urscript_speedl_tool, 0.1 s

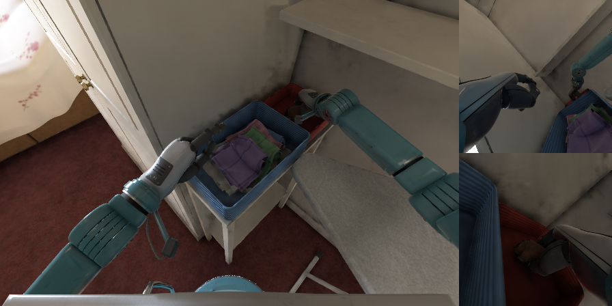R 242 503 529, -2 97 25, -7 -25 97, 13, tips 15 33 125, 21 61 126, 4 61 126. L -47 345 251, 46 58 67, -33 82 -47, 0, tips 32 -78 94, 29 -110 121, 5 -40 64. Base. Head 0 54. Camera 1352, 0 81 58, 100 0 0

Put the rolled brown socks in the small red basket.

speedl(in_tool([0.000, 0.000, 0.000, 0.00, 0.00, 0.00]), a=5) # right
rq_move(255) # right
set_thumb([0.000, 0.000, 0.000]) # right
set_index([0.000, 0.000, 0.000]) # right
set_middle([0.000, 0.000, 0.000]) # right
speedl(in_tool([0.000, 0.000, 0.000, 0.00, 0.00, 0.00]), a=5) # left
rq_move(255) # left
set_thumb([0.000, 0.000, 0.000]) # left
set_index([0.000, 0.000, 0.000]) # left
set_middle([0.000, 0.000, 0.000]) # left
set_base([0.000, 0.000, 0.00])
set_head([0.00, 0.00])
